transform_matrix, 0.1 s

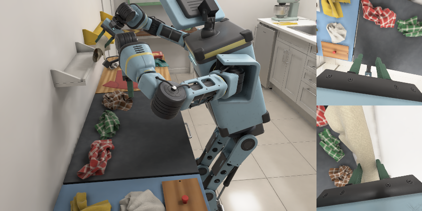R 596 -171 1277, 70 -2 -71, 71 1 70, 38. L 441 204 1159, 0 0 -100, 1 -100 0, 39. Base. Camera 376 1183 1600, -4 -88 -46, -100 7 -4
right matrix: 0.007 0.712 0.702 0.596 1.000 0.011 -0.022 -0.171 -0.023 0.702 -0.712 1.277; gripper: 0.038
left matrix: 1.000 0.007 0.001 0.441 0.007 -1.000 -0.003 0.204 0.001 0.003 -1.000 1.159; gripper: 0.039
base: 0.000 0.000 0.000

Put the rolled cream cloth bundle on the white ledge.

right matrix: 0.007 0.711 0.703 0.595 1.000 0.011 -0.022 -0.171 -0.023 0.703 -0.711 1.278; gripper: 0.033
left matrix: 1.000 0.007 0.002 0.441 0.007 -1.000 -0.003 0.205 0.002 0.003 -1.000 1.159
base: 0.008 0.001 0.000
